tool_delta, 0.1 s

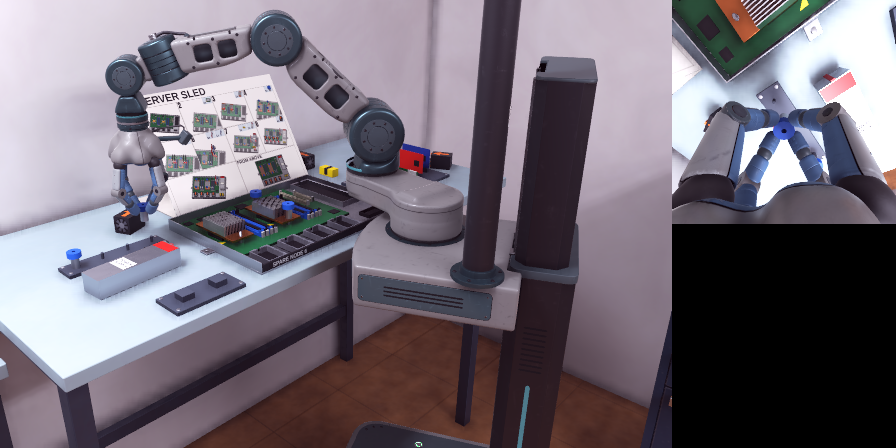R -395 482 1242, -1 100 0, -52 0 -85, 23, tips 0 -21 156, 21 0 157, 0 21 157, -21 0 157. Base. Camera 584, 0 39 92, 100 0 0

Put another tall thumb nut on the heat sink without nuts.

R511465499501501458485t500508496i485500493m500485493r515500493 B500500500
